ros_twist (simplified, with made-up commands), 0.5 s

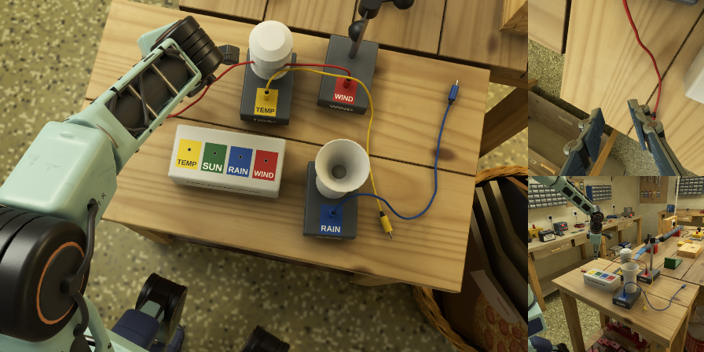R 507 244 118, 13 41 -91, -57 -71 -40, 38. Base. Camera 256 -83 1025, 19 10 -98, 46 -89 0

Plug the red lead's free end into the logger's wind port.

twist: {linear: {x: -0.073, y: -0.011, z: -0.022}, angular: {x: 0.27, y: 0.97, z: -0.45}}
gripper: {position: 0.044}
cmd_vel: {linear: {x: 0.000, y: 0.000}, angular: {z: 0.000}}
